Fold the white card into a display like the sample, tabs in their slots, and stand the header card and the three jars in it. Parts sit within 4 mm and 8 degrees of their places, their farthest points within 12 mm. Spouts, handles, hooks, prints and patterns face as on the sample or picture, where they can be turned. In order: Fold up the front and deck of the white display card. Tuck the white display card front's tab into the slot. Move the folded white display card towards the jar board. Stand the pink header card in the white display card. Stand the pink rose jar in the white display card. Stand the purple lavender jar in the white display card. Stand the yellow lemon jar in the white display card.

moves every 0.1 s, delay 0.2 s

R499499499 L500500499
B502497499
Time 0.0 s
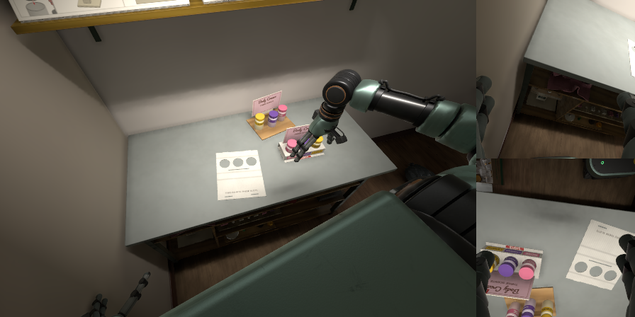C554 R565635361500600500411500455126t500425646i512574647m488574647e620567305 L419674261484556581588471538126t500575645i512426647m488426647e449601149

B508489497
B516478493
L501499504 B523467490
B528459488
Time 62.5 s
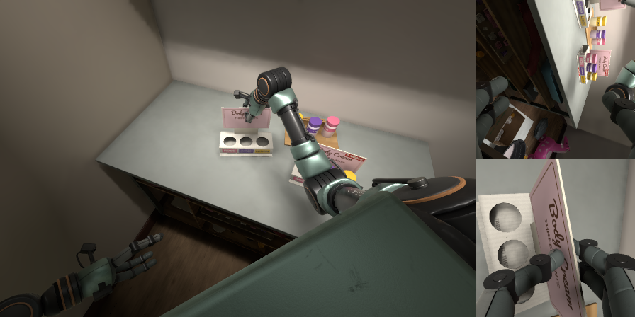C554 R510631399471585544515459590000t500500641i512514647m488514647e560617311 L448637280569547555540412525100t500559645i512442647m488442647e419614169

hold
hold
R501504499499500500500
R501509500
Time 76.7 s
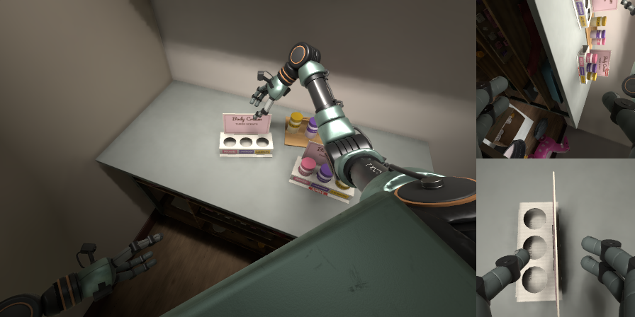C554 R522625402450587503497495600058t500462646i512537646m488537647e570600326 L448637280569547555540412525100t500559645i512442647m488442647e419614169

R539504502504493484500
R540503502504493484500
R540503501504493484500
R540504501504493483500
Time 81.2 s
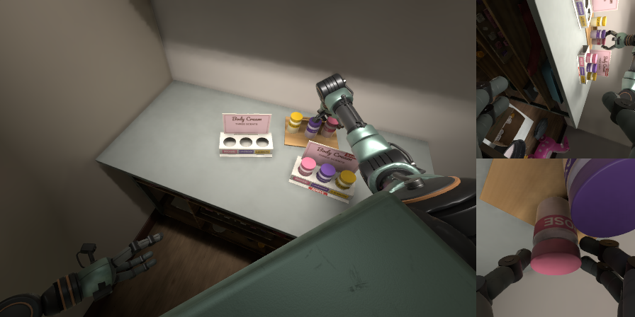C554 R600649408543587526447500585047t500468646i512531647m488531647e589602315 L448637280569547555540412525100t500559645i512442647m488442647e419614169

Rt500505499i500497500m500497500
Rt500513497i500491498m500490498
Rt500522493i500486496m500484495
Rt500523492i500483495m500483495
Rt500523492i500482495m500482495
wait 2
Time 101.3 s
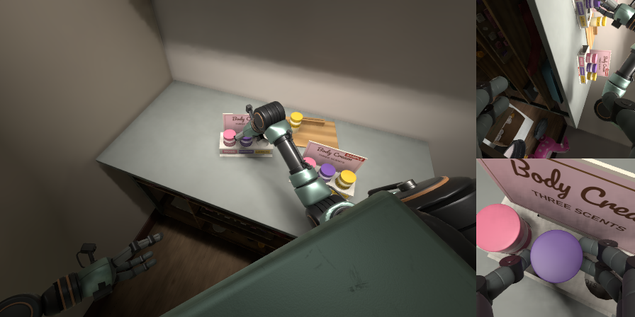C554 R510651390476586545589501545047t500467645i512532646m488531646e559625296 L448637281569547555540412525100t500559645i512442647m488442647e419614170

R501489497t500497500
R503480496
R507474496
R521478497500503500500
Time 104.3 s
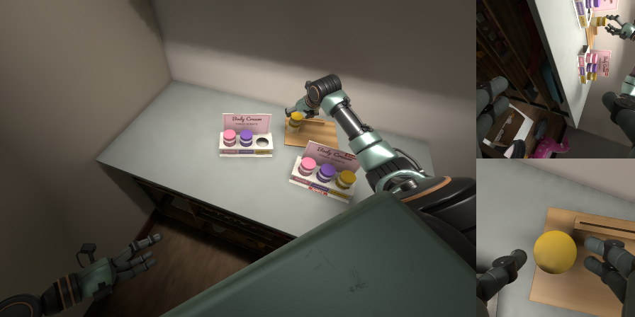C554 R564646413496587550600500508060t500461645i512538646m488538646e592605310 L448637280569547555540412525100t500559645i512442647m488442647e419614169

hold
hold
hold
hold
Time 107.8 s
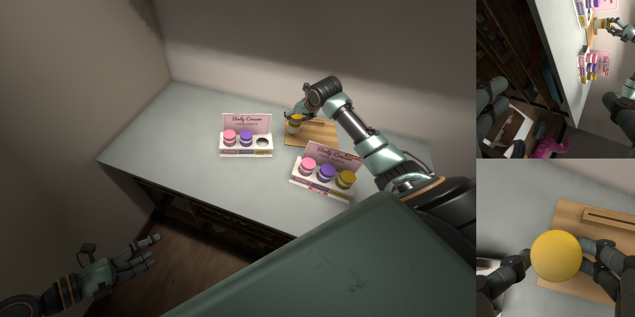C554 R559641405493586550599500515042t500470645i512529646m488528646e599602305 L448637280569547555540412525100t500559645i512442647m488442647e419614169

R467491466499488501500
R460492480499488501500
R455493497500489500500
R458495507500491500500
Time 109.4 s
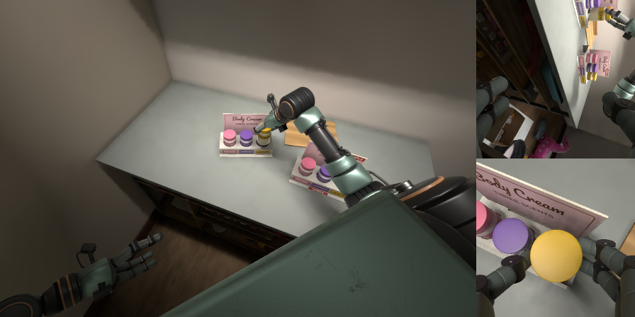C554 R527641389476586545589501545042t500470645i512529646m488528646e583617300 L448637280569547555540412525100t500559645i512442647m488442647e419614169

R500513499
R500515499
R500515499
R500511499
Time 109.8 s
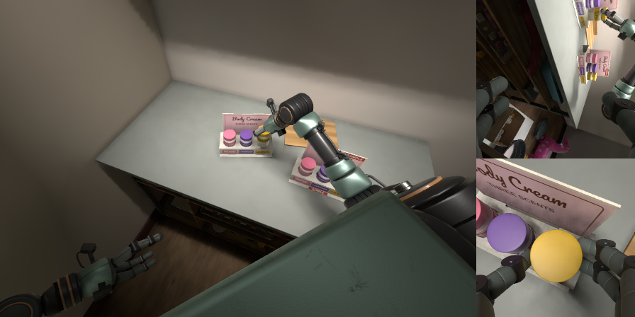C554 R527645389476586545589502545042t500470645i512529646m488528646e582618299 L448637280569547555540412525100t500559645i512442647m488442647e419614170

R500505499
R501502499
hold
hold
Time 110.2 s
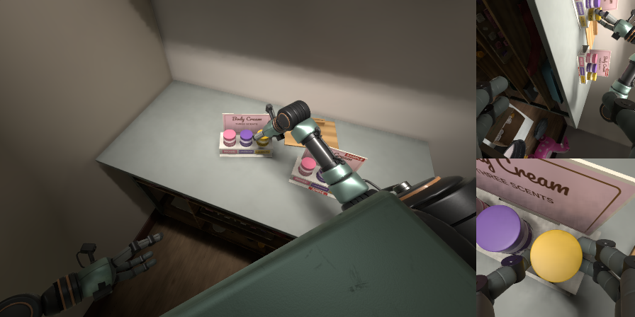C554 R527651389476586545589501545042t500470645i512529646m488528646e581619297 L448637281569547555540412525100t500559645i512442647m488442647e419614170

hold
Rt500511497i500491498m500492498
R500500499t500501500i500499500m500499500
Rt500499500i500501500m500501500
Rt500498500i500503500m500503500
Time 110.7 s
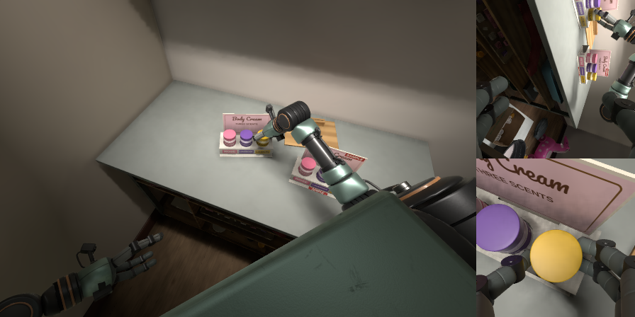C554 R527651389476586545589501545045t500468645i512531647m488529646e581619297 L448637281569547555540412525100t500559645i512442647m488442647e419614170

Rt500497500i500504500m500504500
Rt500495500i500505500m500506500
R501495499
R502489498
R502481496
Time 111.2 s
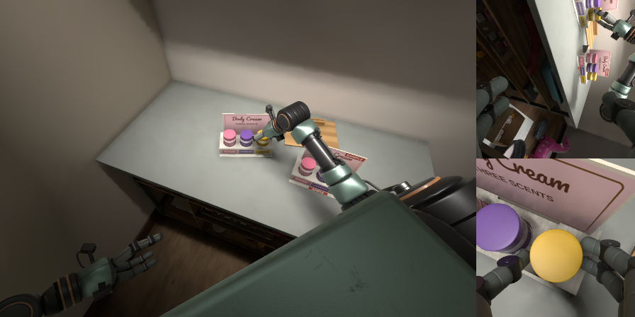C554 R527651389476586545589501545053t500465645i512535646m488534646e581619296 L448637281569547555540412525100t500559645i512442647m488442647e419614170

R502474494
R504465492
R506459489
R507454486
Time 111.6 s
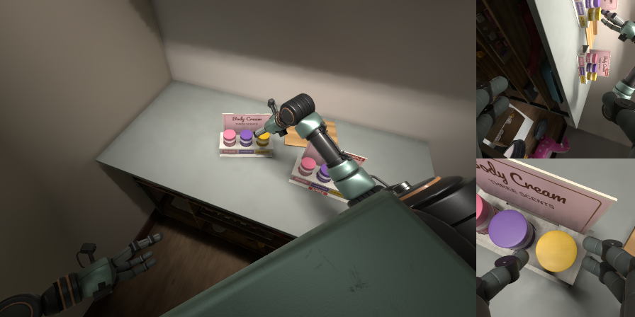C554 R528640387476586545589501545056t500463645i512536646m488536646e586615299 L448637281569547555540412525100t500559645i512442647m488442647e419614170

R508453484
R508453484
R507455485
R506461487
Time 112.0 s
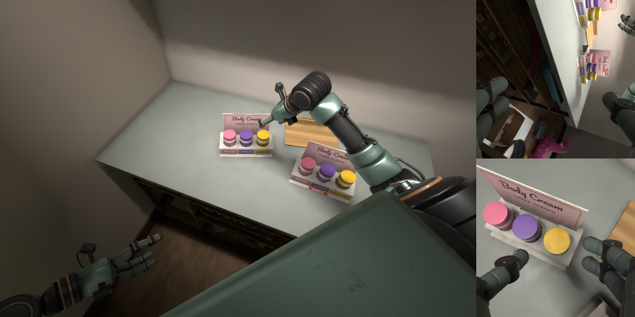C554 R531620381476586546589501545056t500463645i512536646m488536646e599603305 L448637281569547555540412525100t500559645i512442647m488442647e419614170

R505469489
R503478493
R502487496
R501494497
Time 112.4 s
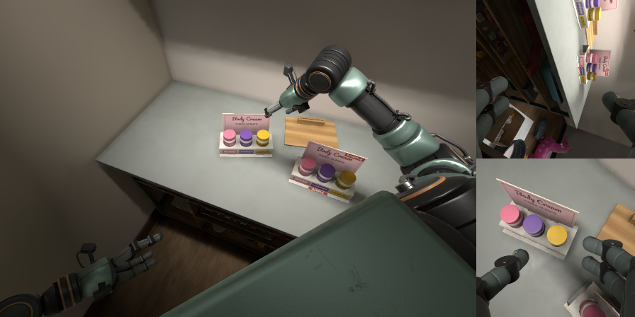C554 R533606377476586546589501545056t500463645i512536646m488536646e607589310 L448637281569547555540412525100t500559645i512442647m488442647e419614170

R500497498
hold
hold
hold
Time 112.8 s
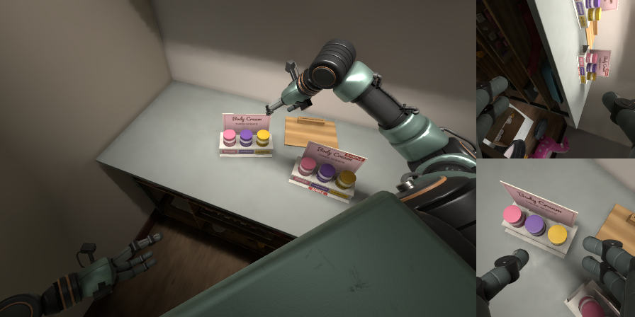C554 R533605376476586545589501545056t500463645i512536646m488536646e608587310 L448637281569547555540412525100t500559645i512442647m488442647e419614170

hold
hold
hold
hold
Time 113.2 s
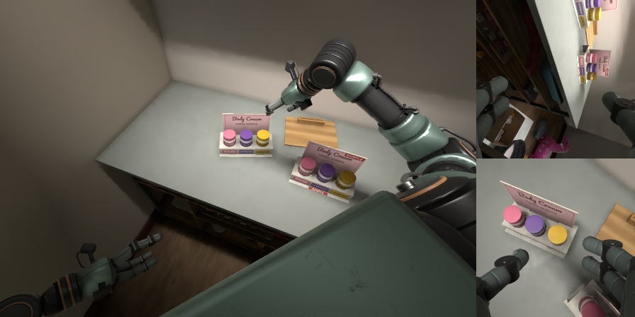C554 R533605376476586545589501545056t500463645i512536646m488536646e608587310 L448637281569547555540412525100t500559645i512442647m488442647e419614170

hold
hold
hold
hold
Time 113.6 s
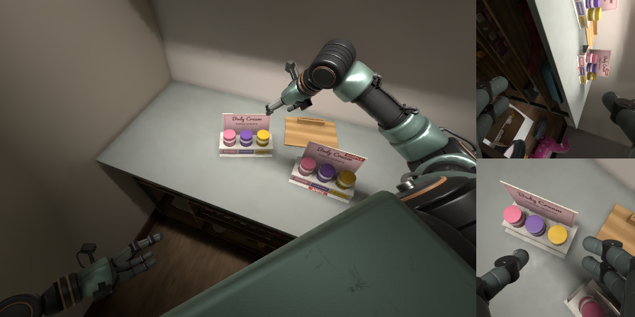C554 R533605376476586545589501545056t500463645i512536646m488536646e608587310 L448637281569547555540412525100t500559645i512442647m488442647e419614170

done
